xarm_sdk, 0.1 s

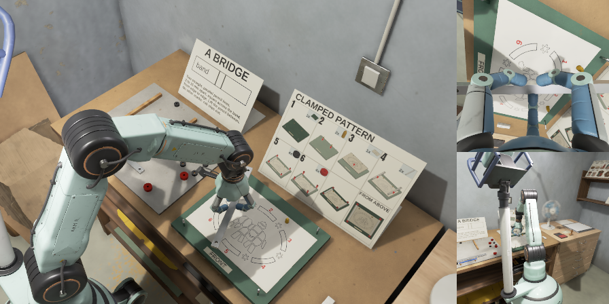R 421 -113 94, -1 2 -100, 99 -12 -1, 22, tips 0 -19 131, 15 6 130, -19 11 132. Base. Camera -50 -574 1147, 44 45 -78, 72 -70 1
arm.set_servo_cartesian([421.1, -113.5, 93.9, -179.4, -1.1, 83.0])
arm.set_gripper_position(133)
arm.move_thumb(0.0, -19.0, 130.9)
arm.move_index(15.1, 6.1, 130.1)
arm.move_middle(-19.1, 11.1, 131.8)
base.move(0.0, 0.0, 0.0)

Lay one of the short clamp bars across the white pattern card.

arm.set_servo_cartesian([426.2, -165.7, 92.3, -179.8, -0.6, 76.9])
arm.set_gripper_position(46)
arm.move_thumb(0.0, -16.5, 129.5)
arm.move_index(10.2, 8.5, 128.0)
arm.move_middle(-10.3, 6.3, 127.5)
base.move(-0.2, 0.1, 0.0)
